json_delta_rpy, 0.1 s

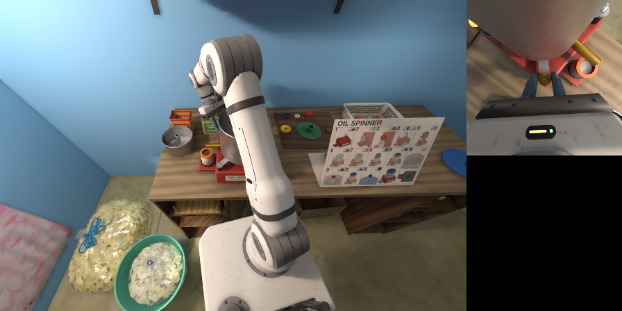R 560 50 148, -41 -25 -88, -52 86 0, 28. Base. Camera -4 132 689, 59 -15 -80, -24 -97 0

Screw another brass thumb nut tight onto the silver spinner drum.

{"arm": {"position": {"x": -0.3, "y": 0.4, "z": -0.2}, "grip": 0.14}}
